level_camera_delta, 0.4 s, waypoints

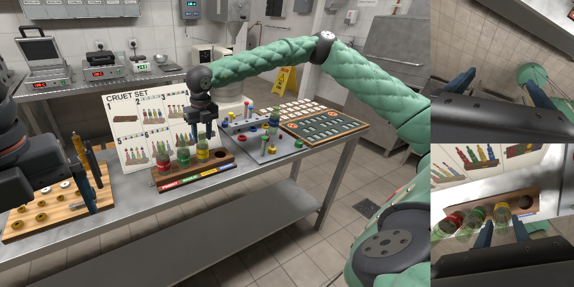R -48 412 678, 0 100 0, 88 0 47, 41. L -235 259 191, 0 100 0, 77 0 64, 110. Base. Camera 1402, 0 54 84, 100 0 0

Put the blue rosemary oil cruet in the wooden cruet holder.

R514450510501500500500 L500500500500500500500 B500501501
